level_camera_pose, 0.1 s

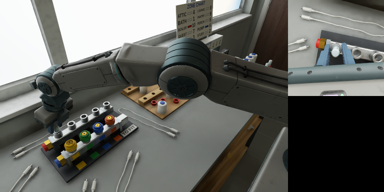R -316 465 468, -32 93 16, 44 0 90, 26. Base. Camera 571, 0 58 82, 100 0 0
R421616367468593516544500590026 B500500500

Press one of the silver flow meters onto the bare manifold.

R421616367468593515544500590032
